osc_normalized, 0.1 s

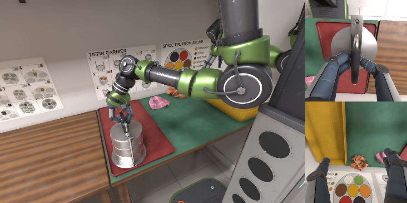R 416 -204 294, 18 0 -98, -17 99 -3, 126, tips 0 -75 146, 12 74 147, -12 74 147. L 263 402 196, -2 -2 -100, 5 100 -2, 0, tips 0 2 141, 12 -2 143, -12 -1 143. Base. Camera -228 466 570, 80 -33 -50, -40 -92 -4

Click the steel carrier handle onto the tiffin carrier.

[-0.002, -0.002, 0.001, 0.000, 0.000, 0.000, -1.00, 0.000, 0.000, 0.000, 0.000, 0.000, 0.000, 0.000, 0.000, 0.000, 0.000, 0.001, -0.006, 0.000, 0.000, 0.000, 1.00, 0.000, 0.000, 0.000, 0.000, 0.000, 0.000, 0.000, 0.000, 0.000, 0.000, 0.000, 0.000]
